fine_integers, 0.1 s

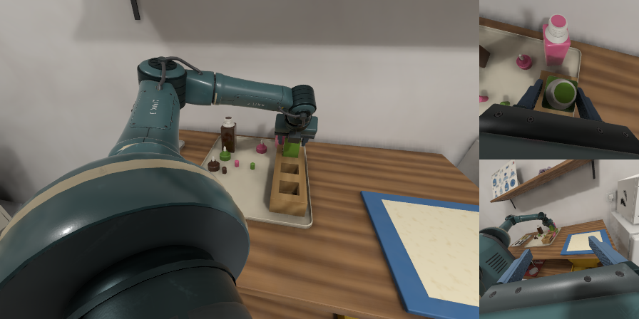R 337 -280 289, 36 93 -7, 93 -37 -8, 110. L 508 528 96, 39 45 -81, 76 -65 0, 62. Base. Head 61 34. Camera 72 78 428, 40 73 -56, 88 -48 0
33695,-28020,28921,-15624,-9826,-13837,11000,50796,52768,9618,-25145,-11502,-8186,6210,0,0,0,10728,5892

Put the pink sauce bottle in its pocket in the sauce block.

33678,-28038,28925,-15623,-9826,-13840,11000,50849,53024,14069,-25418,-11082,-8271,6210,-12,-14,2,10724,5892
